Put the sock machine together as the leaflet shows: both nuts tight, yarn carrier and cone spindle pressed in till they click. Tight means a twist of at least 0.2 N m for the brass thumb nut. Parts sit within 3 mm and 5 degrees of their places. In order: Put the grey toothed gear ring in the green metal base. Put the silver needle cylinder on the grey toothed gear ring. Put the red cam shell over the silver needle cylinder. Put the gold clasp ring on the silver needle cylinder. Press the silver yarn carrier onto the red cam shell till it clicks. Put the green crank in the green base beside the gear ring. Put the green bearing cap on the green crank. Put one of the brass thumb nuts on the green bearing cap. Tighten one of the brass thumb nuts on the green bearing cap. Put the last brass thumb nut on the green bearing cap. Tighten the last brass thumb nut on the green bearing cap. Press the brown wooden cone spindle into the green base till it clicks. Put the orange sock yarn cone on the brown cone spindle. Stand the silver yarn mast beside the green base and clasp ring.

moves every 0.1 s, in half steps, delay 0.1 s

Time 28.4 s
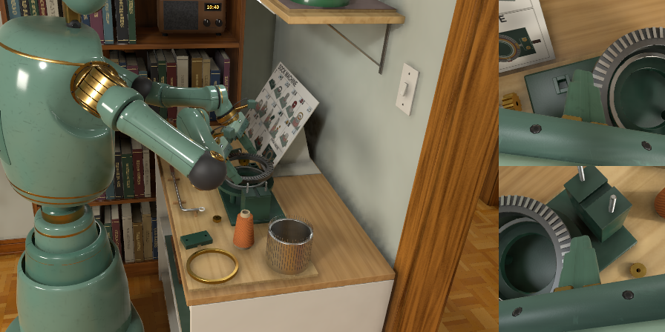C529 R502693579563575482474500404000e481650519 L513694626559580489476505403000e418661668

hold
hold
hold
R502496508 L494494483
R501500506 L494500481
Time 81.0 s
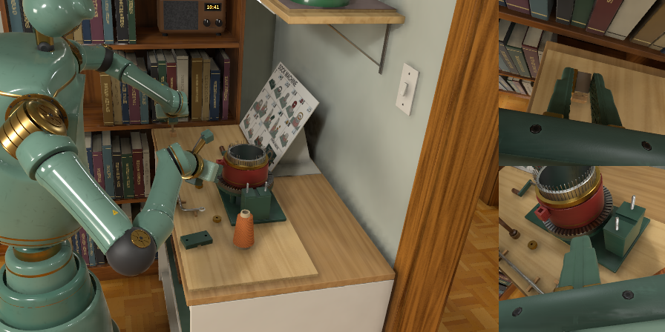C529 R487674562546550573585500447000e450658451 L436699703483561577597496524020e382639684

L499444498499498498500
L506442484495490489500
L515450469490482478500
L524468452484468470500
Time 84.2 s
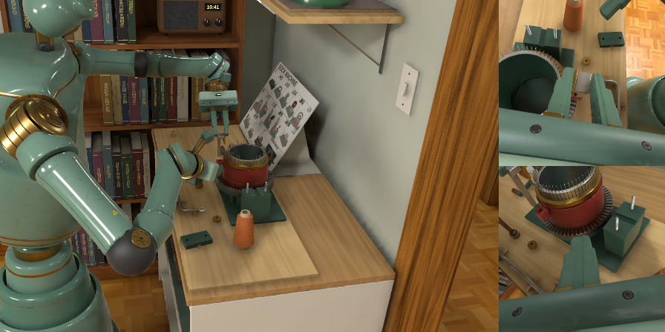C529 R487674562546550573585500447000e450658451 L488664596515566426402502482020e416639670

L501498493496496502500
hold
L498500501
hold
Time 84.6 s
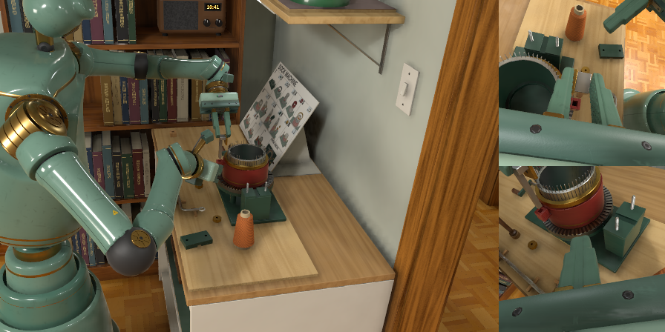C529 R487674562546550573585500447000e450658451 L489664594517563425403499477020e416640670

hold
L500502504504500498500
L499508507506500499500
L497510508506502499500
L497508508506502499500
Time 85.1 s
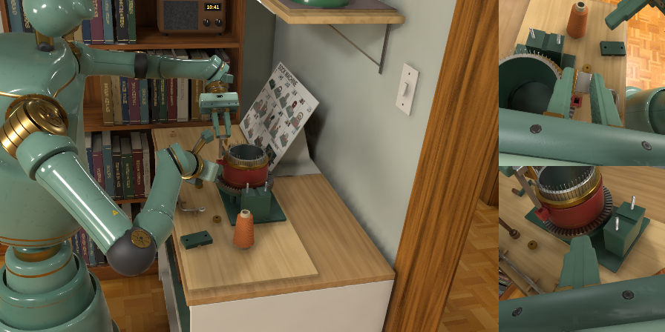C529 R487674562546550573585500447000e450658451 L488665595517565426403500478020e416640670

L500502504504500498500
hold
hold
L497500499
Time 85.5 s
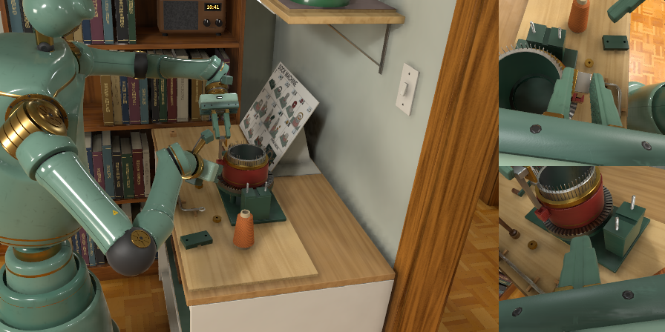C529 R487674562546550573585500447000e450658451 L488666596517567428402501478020e416639670

L497504499
L497506499
L499508498
L500510500
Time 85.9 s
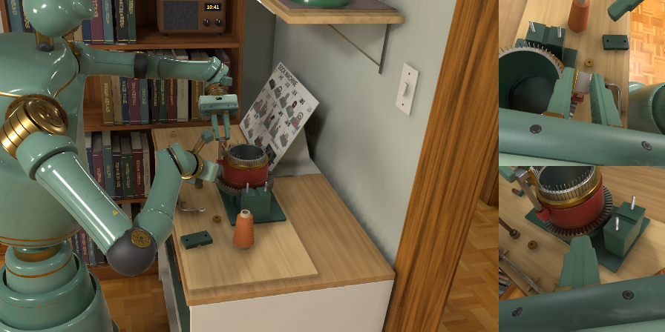C529 R487674562546550573585500447000e450658451 L488667596517567428402501478020e416640670

L498510501
L497508499
L499506498
hold
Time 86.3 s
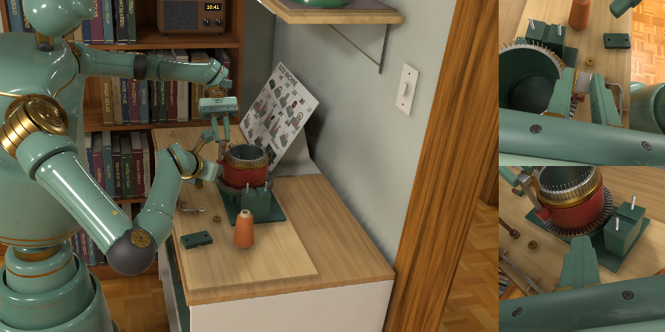C529 R487674562546550573585500447000e450658451 L488669596517567428402502478020e415641670

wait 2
L497502499
L497504499
L500508500
L500512500499500503500
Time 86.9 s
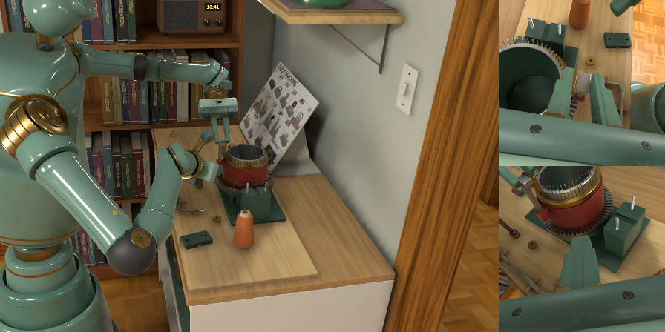C529 R487674562546550573585500447000e450658451 L488670596517567428402502478020e415641670

L499516498
L499518498
L499514498
L499514498
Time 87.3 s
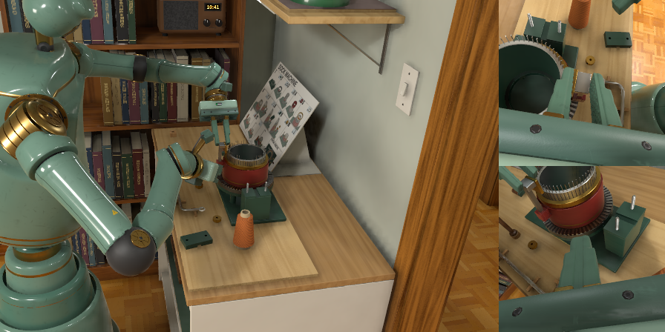C529 R487674562546550573585500447000e450658451 L488672596517567427402501478020e415642670

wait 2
L499510498
L499504498
L499500498
L497496499
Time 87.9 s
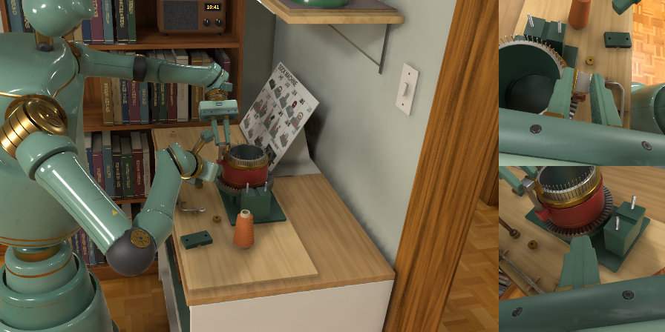C529 R487674562546550573585500447000e450658451 L488672596517567427402501478020e415642670

L497494499
hold
hold
R507492492498506501500 L497498499500500500516
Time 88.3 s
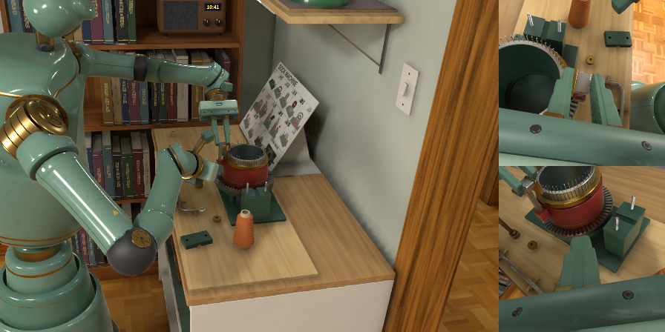C529 R487674562546550573585500447000e450658451 L488672596517567428402501478020e415642670

R520484482495514504500
R539472469493526508500 L498500501
R556462459489536509500
R562458454485540511500 L501498502
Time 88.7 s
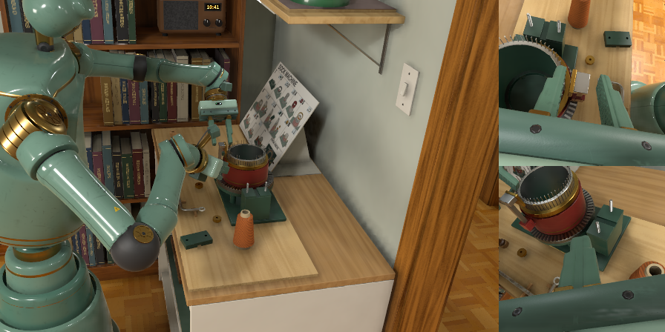C529 R494669557554554564576501435000e452656452 L488671596517567428402501478036e415642670

R558460454486540513500 L499492503
R543468465491530509500 L497486503
R527478477494520505500 L496480506500504496500
R512488488 L498470510505520478500
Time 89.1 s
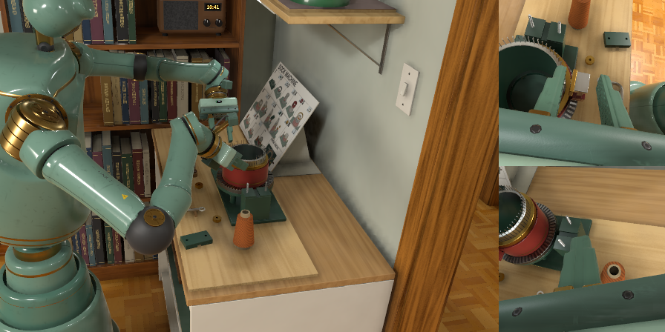C529 R505662548564563544557500418000e458649455 L488669596517567428402501478036e415641670

L498464514512538455500
L502470523520550434500
L508480532527554420500
L510500537532554415500
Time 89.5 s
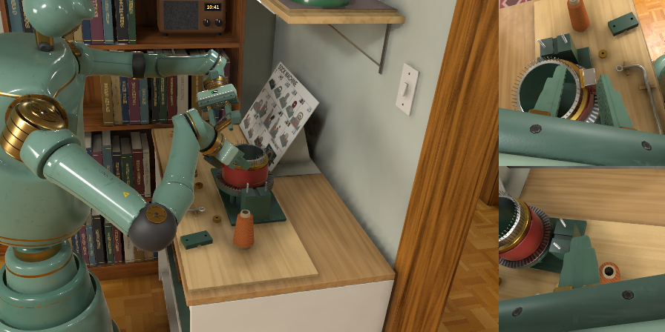C529 R506661547564564542555500417000e459647456 L488663601522568430409540511036e414640671

L511516539537552417492
L511526539543550421500
L511530539547550424500
L511534539551550428500
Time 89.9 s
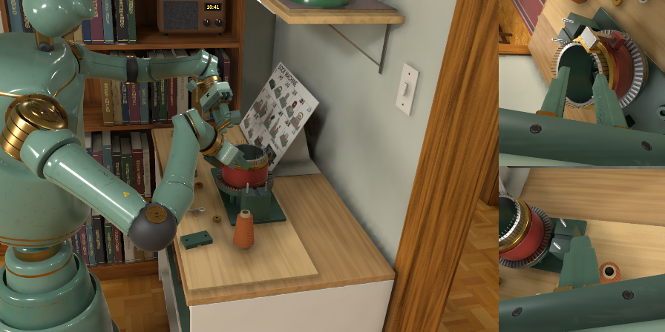C529 R506661547564564542555500417000e459647456 L491667609538569438461572557028e408645673

L511534539556550430500
L511534539562550434500
L510536542567550439500
L510536542569550444500
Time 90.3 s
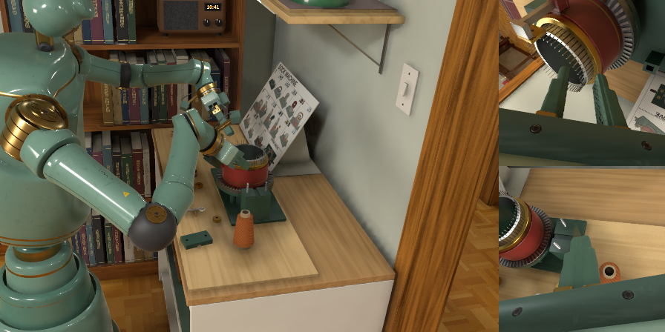C529 R506661547564564542555500417000e459647456 L494675618552570451523543587028e401651674

L510536542573550449500
L509536540576552454500
L508536541579552462500
L508536542582552467500
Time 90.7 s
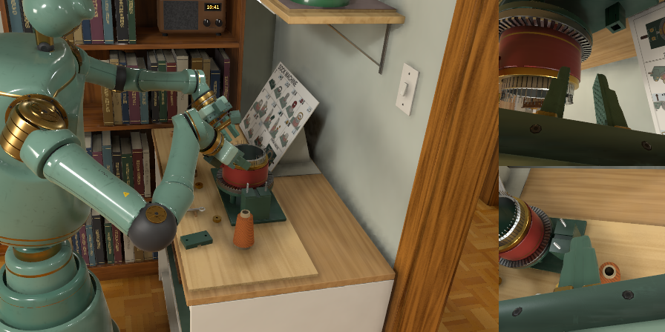C529 R506661547564564542555500417000e459647456 L496683627562571468563478575028e397653675

L508534542583552471500
L507536543585554479500
L506536541586554485500
L506534541585554490500
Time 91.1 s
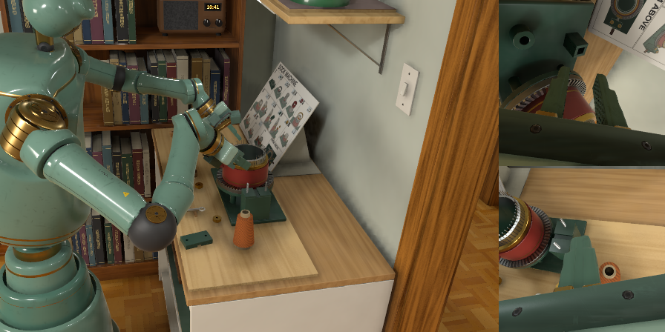C529 R506661547564564542555500417000e459647456 L498691637567573487574435515028e395653675

L506534541588554495500
L505532540587556502500
L506530537585560507500
L503524531585566512500
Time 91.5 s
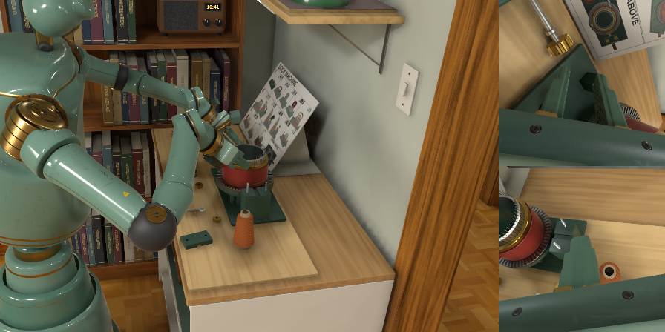C529 R506661547564564542555500417000e459647456 L500699646567574507563449442028e398652675

L503520525581568514500
L501512517563552513500
L500506509540534510500
L498502505520518504500
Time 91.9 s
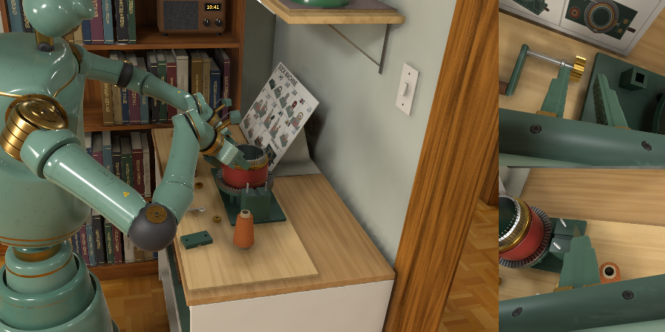C529 R506661547564564542555500417000e459647456 L500702651565574518530496405028e401649675

hold
L498500501500500500500
hold
hold
L502506499
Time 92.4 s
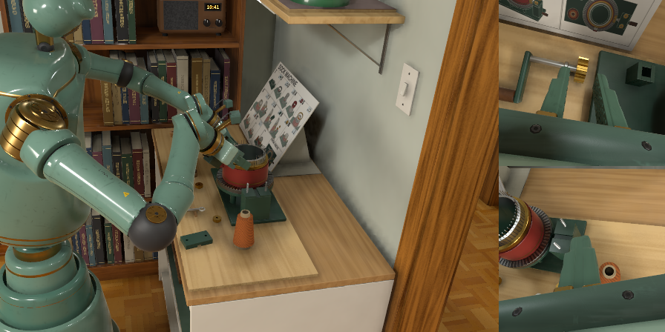C529 R506661547564564542555500417000e459647456 L500703652565574518525502403028e401649675

L506514499
L510524502501500502500
L512530501
L513532500
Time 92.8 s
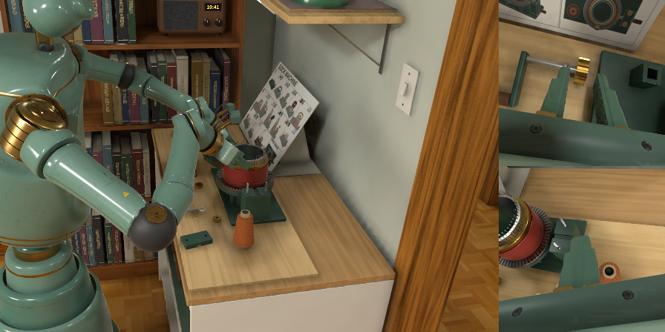C529 R506661547564564542555500417000e459647456 L502707652564574518525502403028e403650674

L512528501
L507520501
L503512503
hold
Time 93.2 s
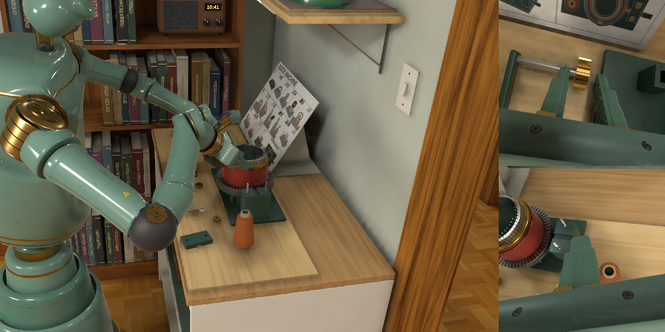C529 R506661547564564542555500417000e459647456 L504712653564574518525502403028e405653671

hold
L499502498500500500472
hold
hold
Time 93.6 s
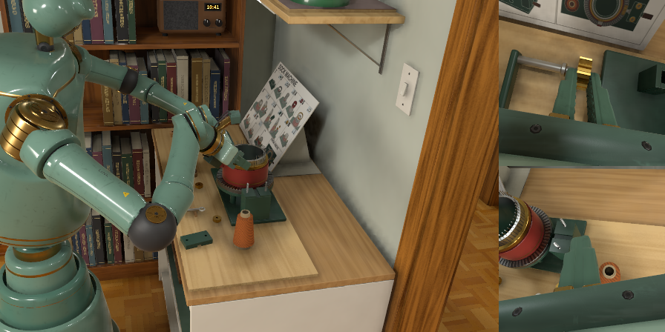C529 R506661547564564542555500417000e459647456 L505713653565574519525502403013e405653671

hold
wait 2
R494498507505500502540 L500494500
R490498516514498507500 L500484500
R479498527527496512500 L500464500
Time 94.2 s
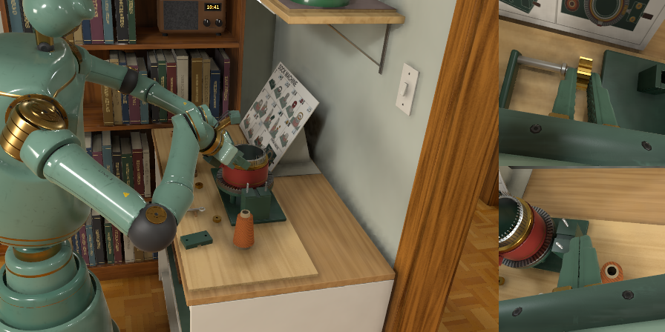C529 R505661548563564544555503417015e459648456 L505712652564574518525502403014e405653671

R469496538538496516500 L498446501497500499500
R462494546548494518500 L493430503479492498500
R460492551550492519500 L488422508457478498500
R460490551552492518500 L484418509436462499500
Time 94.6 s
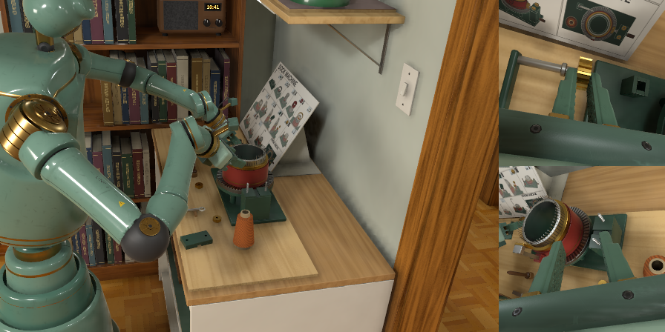C529 R499660557553554565556535425040e456653455 L504700653564576513530490405014e403648674

R460490551553492520500e461558507 L482414508422450503500
R463490545548494518500 L478420501417444507500
R467492539542494516500 L475428489417442511500
R475494527532496512500 L470442472418442518500
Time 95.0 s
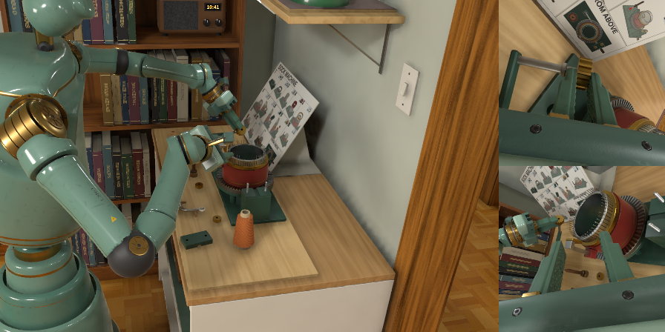C529 R490658568543533584552567447040e448664457 L499683654561578491562445444014e397640680

R485494516520498506500 L464454455418442522500
R493498508510498502500 L461466439418444527500
L457480425417444531500
L454488418418446537500
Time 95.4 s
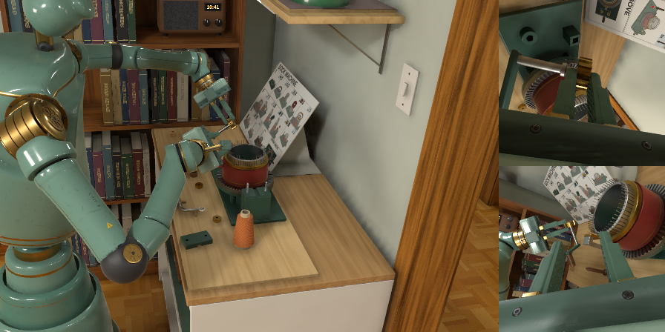C529 R488658572540523589550576458040e444669458 L492674643557576469582445515014e392637682

L451492412419448544500
L450494411423450553500
L450494409426452560500
L448494410432454568500
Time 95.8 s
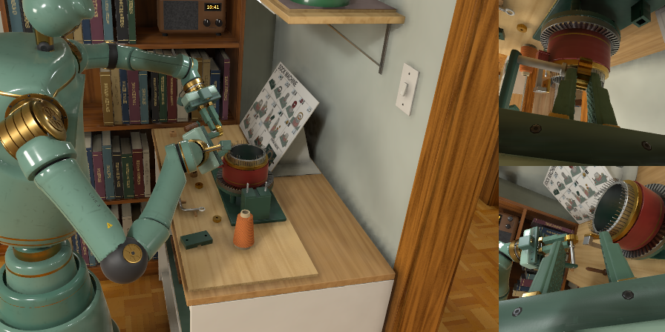C529 R488658572539523589550576458040e444669458 L481673623549569447574500567014e389637683

L448496410437458575500
L450496411444460579500
L451496412450460584500e532500492
L455498411457462588500e541502488
